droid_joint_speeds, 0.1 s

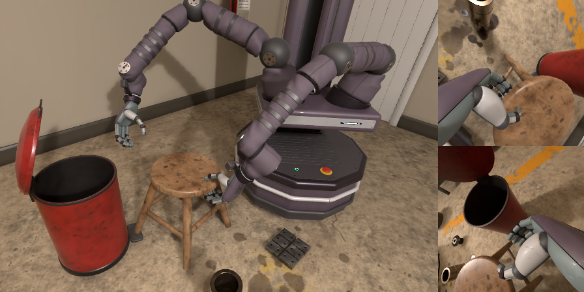R joints -60 -46 -125 89 5 34 10, 246 -701 381, 66 56 -50, 22 -78 -58, 58, tips 15 6 139, 21 78 141, 4 79 140, -13 79 136, -28 81 121. L joints -47 91 -1 59 39 32 52, 390 -421 297, -60 -72 -35, -49 -1 87, 28, tips 16 -25 139, 21 -70 140, 4 -65 140, -13 -62 135, -28 -66 121. Torso joints 101. Camera 1107 -394 908, -85 1 -53, -2 100 5

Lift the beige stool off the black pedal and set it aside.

[-0.24, 0.02, -0.28, -0.07, -0.22, 0.33, 0.76, 0.49, 0.000, 0.000, 0.000, 0.000, 0.000, 0.000, 0.000, 0.000, 0.000, 0.000, 0.000, 0.000, 0.000, 0.000, 0.000, 0.00, -0.01, 0.00, 0.01, 0.00, 0.00, 0.00, 0.89, 0.000, 0.000, 0.000, 0.000, 0.000, 0.000, 0.000, 0.000, 0.000, 0.000, 0.000, 0.000, 0.000, 0.000, 0.000, -0.005]
